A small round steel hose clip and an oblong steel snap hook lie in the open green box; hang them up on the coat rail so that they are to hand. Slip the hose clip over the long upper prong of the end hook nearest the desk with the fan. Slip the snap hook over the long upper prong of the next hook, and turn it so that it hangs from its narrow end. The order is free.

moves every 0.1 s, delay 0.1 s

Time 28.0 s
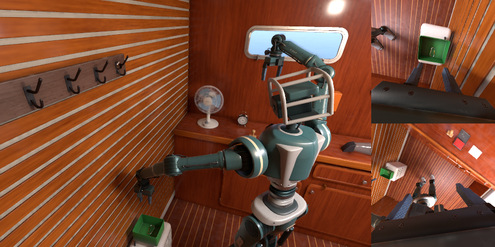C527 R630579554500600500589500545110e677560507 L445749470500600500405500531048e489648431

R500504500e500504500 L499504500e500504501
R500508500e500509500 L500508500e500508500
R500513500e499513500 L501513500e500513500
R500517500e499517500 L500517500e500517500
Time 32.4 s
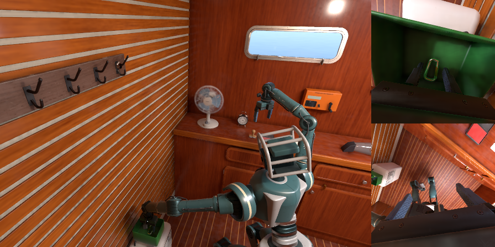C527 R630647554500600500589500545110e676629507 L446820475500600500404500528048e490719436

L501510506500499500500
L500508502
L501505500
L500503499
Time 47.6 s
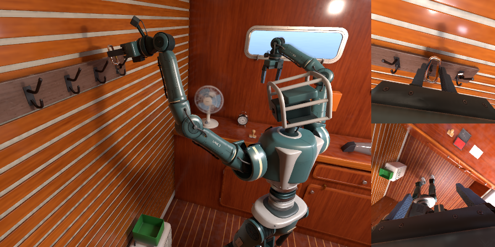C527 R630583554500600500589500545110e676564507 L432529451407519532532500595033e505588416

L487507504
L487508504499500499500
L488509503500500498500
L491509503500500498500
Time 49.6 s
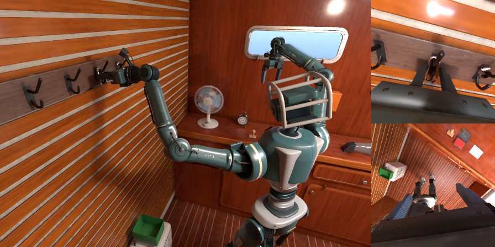C527 R630583554500600500589500545110e676564507 L417551456406507532532500595033e495611408

hold
L500500500
hold
hold
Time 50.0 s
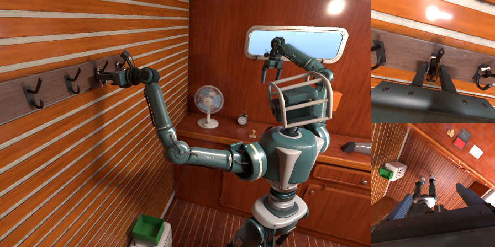C527 R630583554500600500589500545110e676564507 L417551456406505532532501595033e494612407

L500500500500500500531
hold
hold
hold
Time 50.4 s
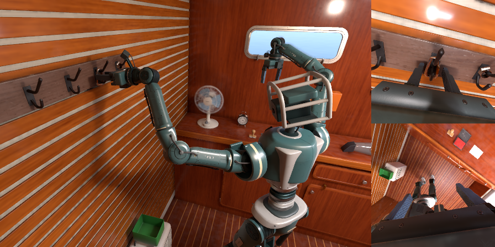C527 R630583554500600500589500545110e676564507 L417551456406505532532501595054e494612407

hold
hold
L502500499
L507500497
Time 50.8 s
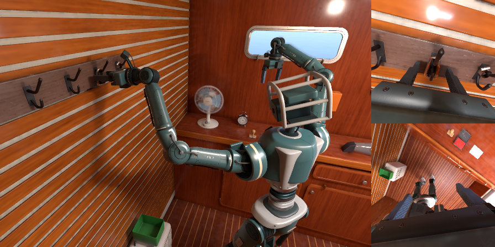C527 R630583554500600500589500545110e676564507 L418551456406505532532501595064e494612407

L515500494500500500505
L524500492
L533500490500500500505
L539499487
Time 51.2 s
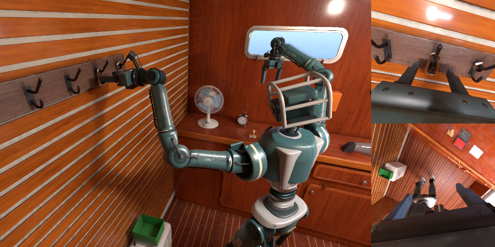C527 R630583554500600500589500545110e676564507 L428551452405505532532501595074e494615404

L539499487500500499505
L535500488
L528500491e499504500
L519500493
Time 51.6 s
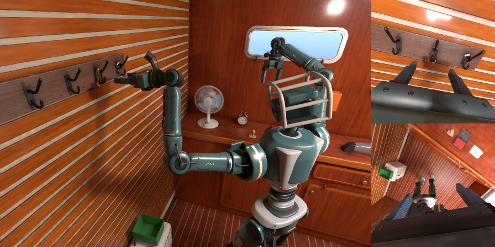C527 R630583554500600500589500545110e676564507 L443551447405505532532500595079e494618401

L509501497
hold
L501500500
hold
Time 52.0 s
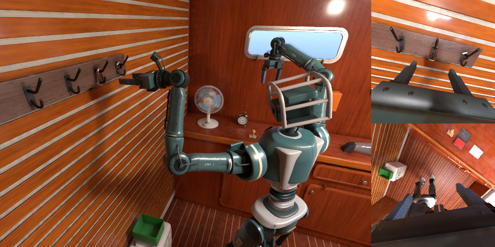C527 R630583554500600500589500545110e676564507 L446551446405506532532500595079e494618401

L500499500
hold
hold
hold
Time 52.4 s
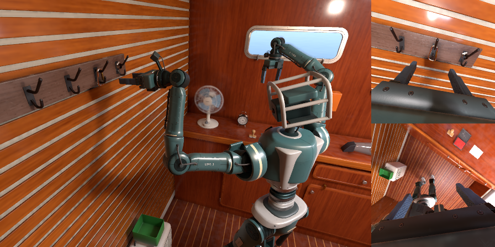C527 R630583554500600500589500545110e676564507 L446551446405506532532500595079e494618401

hold
hold
hold
hold
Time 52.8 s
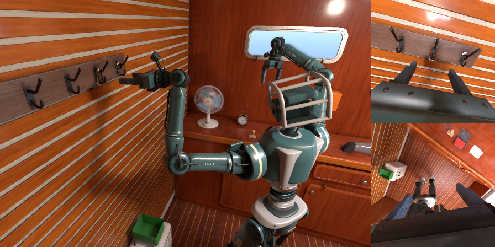C527 R630583554500600500589500545110e676564507 L446551446405506532532500595079e494618402

hold
hold
hold
hold
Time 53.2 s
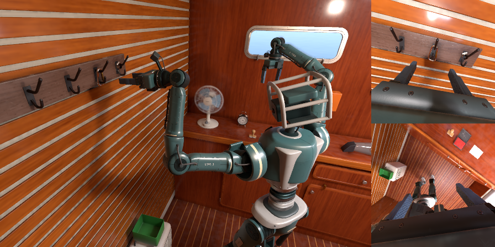C527 R630583554500600500589500545110e676564507 L446551446405506532532500595079e494618402

hold
hold
hold
hold
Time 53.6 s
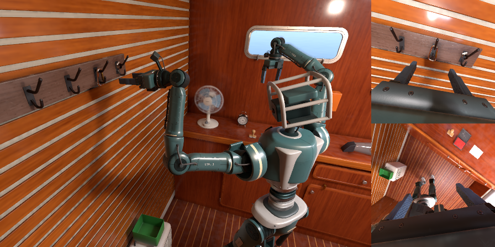C527 R630583554500600500589500545110e676564507 L446551446405506532532500595079e494618402

done
